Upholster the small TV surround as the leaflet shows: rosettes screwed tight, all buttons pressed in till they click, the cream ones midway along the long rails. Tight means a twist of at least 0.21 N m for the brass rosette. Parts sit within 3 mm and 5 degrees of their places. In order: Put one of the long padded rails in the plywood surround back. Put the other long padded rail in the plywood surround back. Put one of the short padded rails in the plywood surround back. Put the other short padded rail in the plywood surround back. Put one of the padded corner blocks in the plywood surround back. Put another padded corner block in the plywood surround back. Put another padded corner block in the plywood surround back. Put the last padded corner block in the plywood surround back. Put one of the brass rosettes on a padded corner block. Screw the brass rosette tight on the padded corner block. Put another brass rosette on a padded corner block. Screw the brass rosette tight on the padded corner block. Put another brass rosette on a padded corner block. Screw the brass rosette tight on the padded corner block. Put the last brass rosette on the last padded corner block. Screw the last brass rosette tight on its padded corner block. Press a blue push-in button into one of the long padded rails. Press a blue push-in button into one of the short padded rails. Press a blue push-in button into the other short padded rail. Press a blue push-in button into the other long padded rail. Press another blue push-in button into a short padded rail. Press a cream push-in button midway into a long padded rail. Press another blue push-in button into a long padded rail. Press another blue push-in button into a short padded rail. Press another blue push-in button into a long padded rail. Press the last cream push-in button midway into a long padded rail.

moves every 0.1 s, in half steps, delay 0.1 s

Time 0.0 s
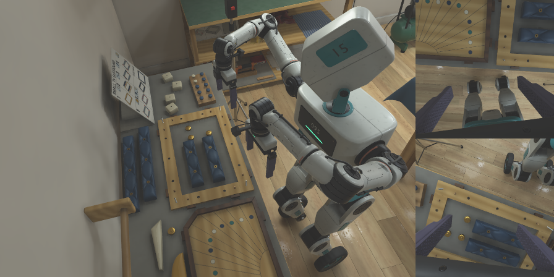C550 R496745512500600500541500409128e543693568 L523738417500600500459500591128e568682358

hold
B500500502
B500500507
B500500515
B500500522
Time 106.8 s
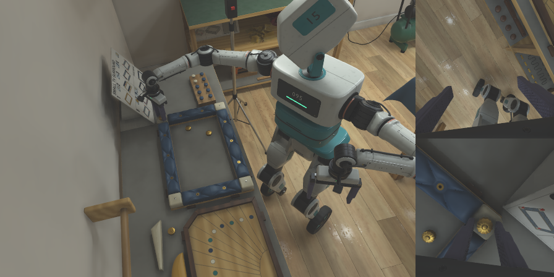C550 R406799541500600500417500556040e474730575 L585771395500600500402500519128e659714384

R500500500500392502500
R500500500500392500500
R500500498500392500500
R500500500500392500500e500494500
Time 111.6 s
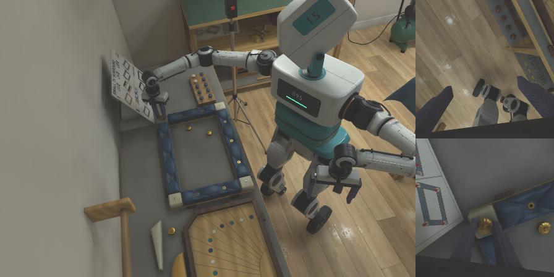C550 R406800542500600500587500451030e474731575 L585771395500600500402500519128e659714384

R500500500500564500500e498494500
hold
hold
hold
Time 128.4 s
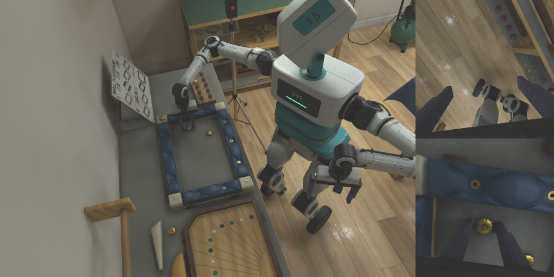C550 R442811530500600500598500521047e483729591 L585771395500600500402500519128e659714384

R500500500500500500460
R500500500500500500464
R500498500500500500500
hold
hold
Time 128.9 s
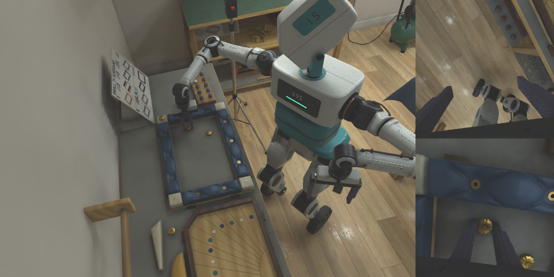C550 R442811530500600500598500522030e483729591 L585771395500600500402500519128e659714384

R500500500
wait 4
R500466500
R502432498500498500500
R508422490500488500500
R514430482500476498500
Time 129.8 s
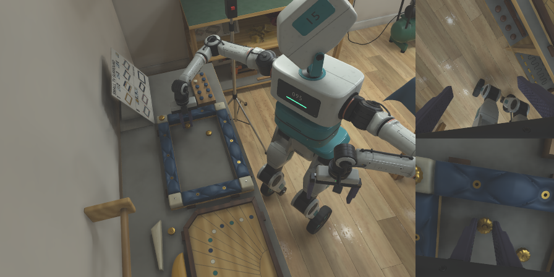C550 R442802530499600500597501523030e484727592 L585771395500600500402500519128e659714384

R518452474500468498500
R520474470500462500500
R524486466500454500500
R530490458500446500500
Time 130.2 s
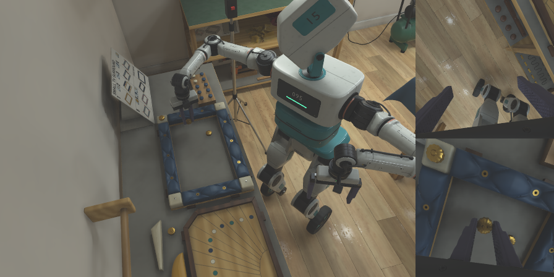C550 R446793524500600500588500548030e482727589 L585771395500600500402500519128e659714384

R536492450500436500500
R540492444500428500500e478500468
R542492442500426500500
R544492442500424500500
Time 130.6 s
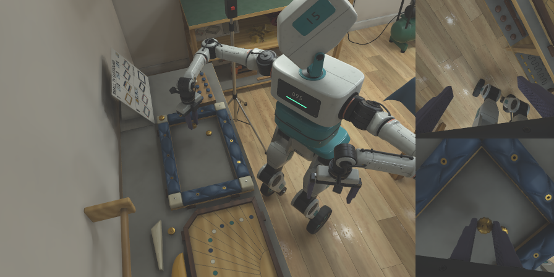C550 R454791512500600500553500585030e477728582 L585771395500600500402500519128e659714384

R544494442500424500500
R542494442498424500500
R542494442500424498500
R542496442500424498500
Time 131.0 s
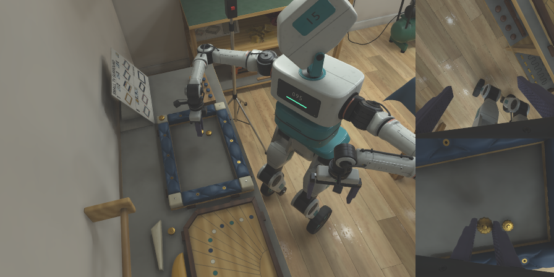C550 R463789499500600500497500600030e472730572 L585771395500600500402500519128e659714384

R542498440498424500500
R542500442498424500500e484498442
R542500442500424500500
R542500442500424500500
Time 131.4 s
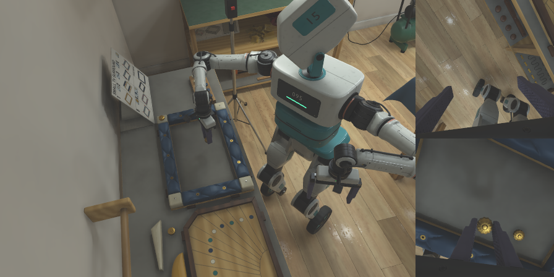C550 R473789486500600500442500581030e468730559 L585771395500600500402500519128e659714384

R544502442498424500500
R542502442498424500500
R542502442500424500500
R542504442500424500500
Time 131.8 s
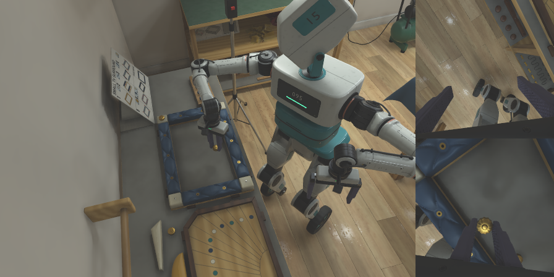C550 R482790473500600500406500535030e467732544 L585771395500600500402500519128e659714384

R542504442498424500500
R542504442498424500500
R542504440498424500500
R542506440498424500500
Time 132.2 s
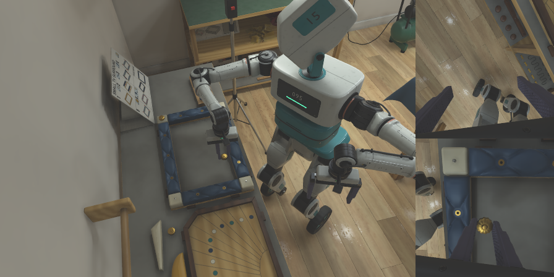C550 R491791460500600500403500477030e468732529 L585771395500600500402500519128e659714384

R542506442500424500500
R542506442500424500500
R544506442498422500500
R542506444498424500500
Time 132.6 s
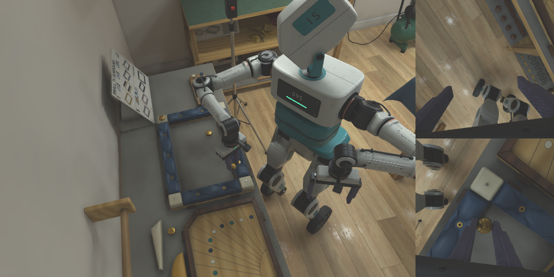C550 R501792447500600501431501427030e473733514 L585771395500600500402500519128e659714384

R534506452498438500500
R526504464498452500500
R516502480498472500500
hold
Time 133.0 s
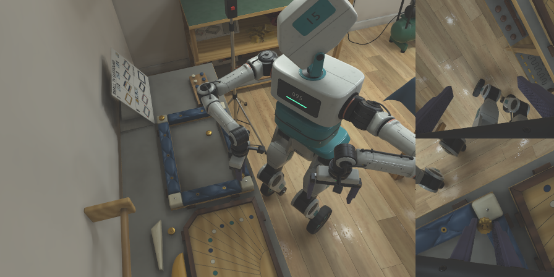C550 R507793438500600500469500405030e477732506 L585771395500600500402500519128e659714384

R500500500500500500500
hold
R502502500
R516508496
R526516492
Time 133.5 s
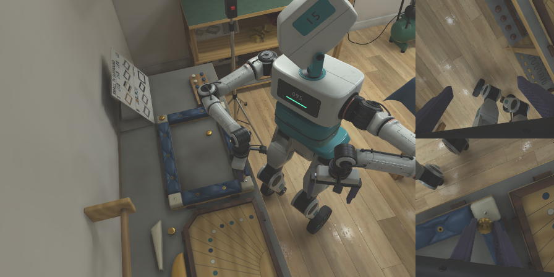C550 R508794437500600500470500405030e477733505 L585771395500600500402500519128e659714384

R520520494
R508520498
R502516500
R500514500
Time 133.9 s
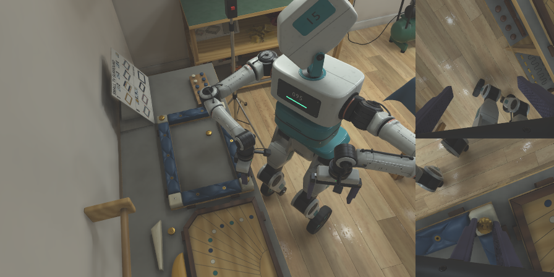C550 R512798436500600500470500405030e478735503 L585771395500600500402500519128e659714384

R500508500
hold
hold
R500504500502544500500
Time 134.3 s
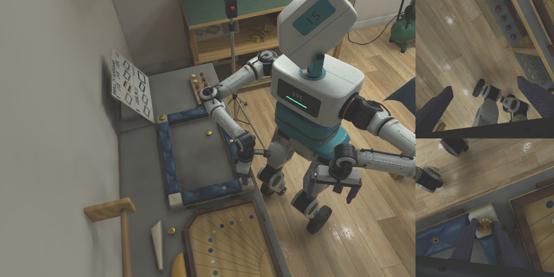C550 R512799436500600500470500405030e478735503 L585771395500600500402500519128e659714384

R500504500502590500500
R500504500500606500500
R500504500500606500500
R500504500500606500500
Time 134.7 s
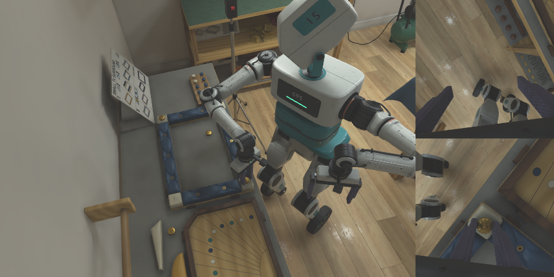C550 R512799436500600500419500441030e479736503 L585771395500600500402500519128e659714384

R500504500500608500500
R500504500500608498500
R500504500500606498500
R500504500500606500500
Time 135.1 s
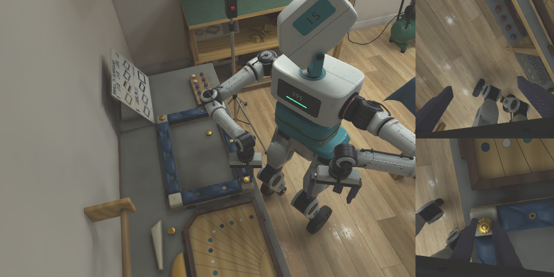C550 R512799436500600500404500527030e479739504 L585771395500600500402500519128e659714384

R500504500500608500500
R498504500500608498500
R498504500500606498500
R498504500500606500500
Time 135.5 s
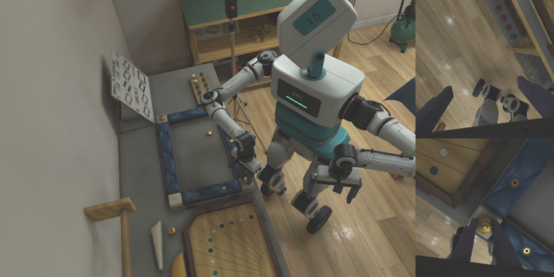C550 R512799436500600499452501588030e480742504 L585771395500600500402500519128e659714384

R498504500500608500500
R498504500500608500500
R498504500502608500500
R498504500500606498500
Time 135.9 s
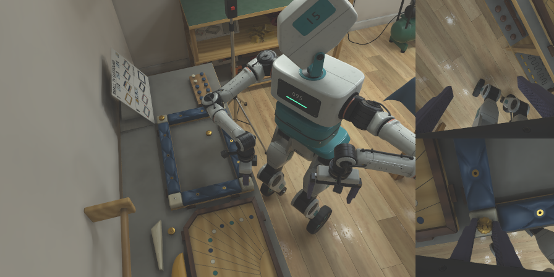C550 R512799436500600500531500595030e481745503 L585771395500600500402500519128e659714384

R498504500500600500500
R498504500500564500500
hold
hold
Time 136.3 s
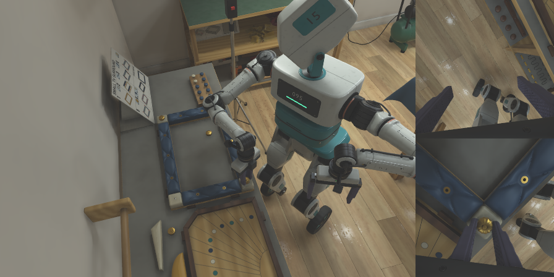C550 R512799436500600499571501570030e481747504 L585771395500600500402500519128e659714384

hold
R498504500502502500510
hold
R498504500500500500500
hold
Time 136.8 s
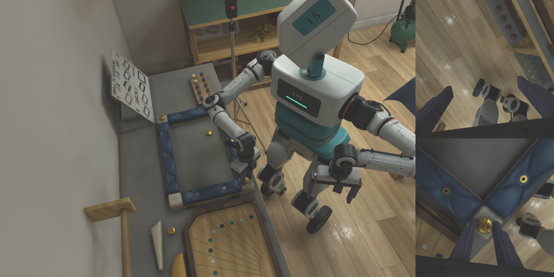C550 R512800436500600500571500570040e482747503 L585771395500600500402500519128e659714384

R500498500500476500500
R500498500500432500500
R500500500500402500500
R500500500500394500500
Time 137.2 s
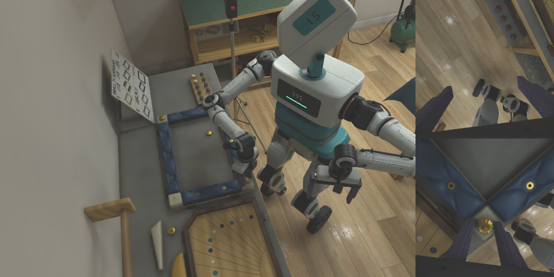C550 R512800436500600500544500590040e481745503 L585771395500600500402500519128e659714384

R500498500498394500500
R500500500498392500500
R500500500500392500500
R500500500500392502500
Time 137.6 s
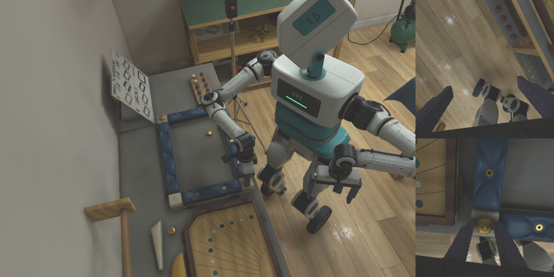C550 R512800436500600499474501597040e480742504 L585771395500600500402500519128e659714384

R502500498500392500500
R500498500500394500500
R500498500500394500500
R500500500500392500500
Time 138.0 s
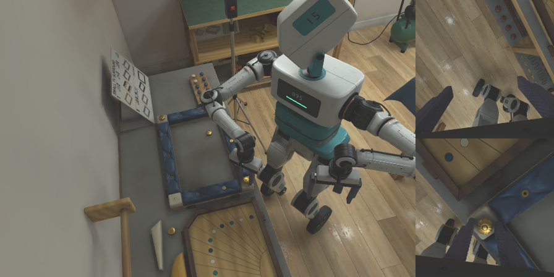C550 R512799436500600500407500538040e479739503 L585771395500600500402500519128e659714384

R500500500500392500500
R500500500500394500500
R500500500500394500500
R500500500500392498500
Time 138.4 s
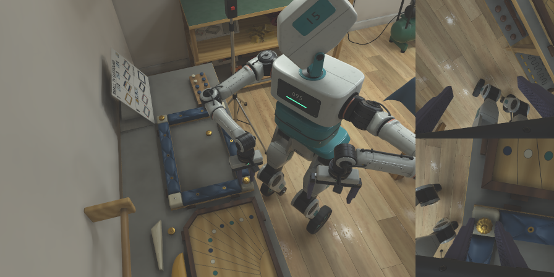C550 R512799436500600501409500458040e479736503 L585771395500600500402500519128e659714384

R500500500500392498500
R500500500500392500500
R500500500500392500500
R500498500500394500500
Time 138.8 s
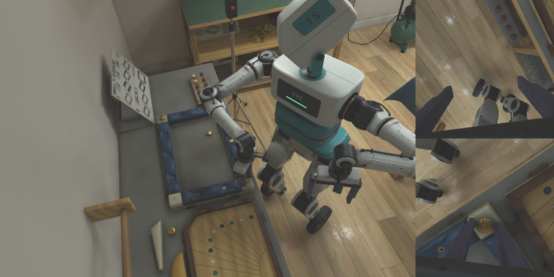C550 R512799436500600501469501405040e478734503 L585771395500600500402500519128e659714384

R500498500498394500500
R500500500500392500500
R500500500500392500500
R500500500500392500500
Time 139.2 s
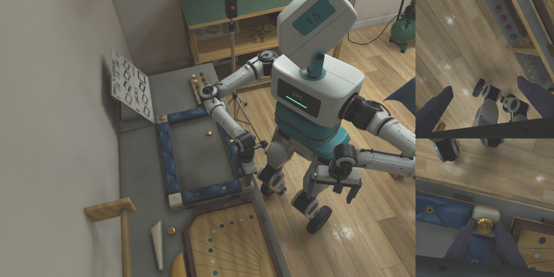C550 R512799436500600500548500413040e478732503 L585771395500600500402500519128e659714384

R500500500500394500500
R500500500500394500500
R500500500500392500500
R500500500500392502500
